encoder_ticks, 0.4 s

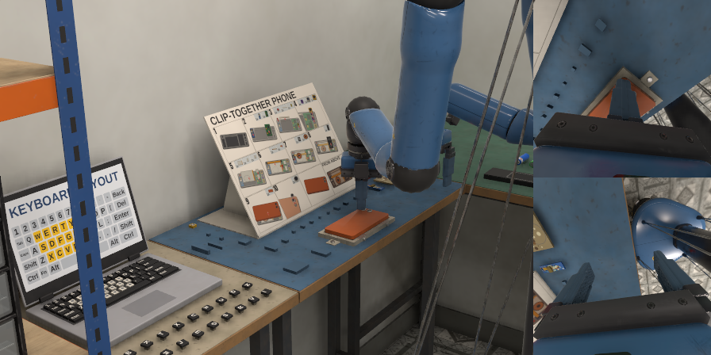R joints 0 -22 129 0 -106 -88, 293 -214 66, 0 0 -100, -100 3 0, 94. L joints -41 5 97 0 -102 160, 375 -37 34, 0 0 -100, -87 -49 0, 0. Torso joints 771. Base. Camera -528 1428 706, 60 -73 -33, -78 -62 -3
2046,1796,3510,2050,838,1047,94,1585,2110,3146,2046,887,3871,0,771,0,0,2048

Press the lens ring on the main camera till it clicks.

2048,1801,3507,2050,836,1045,94,1587,2109,3118,2047,915,3870,0,771,0,0,2048
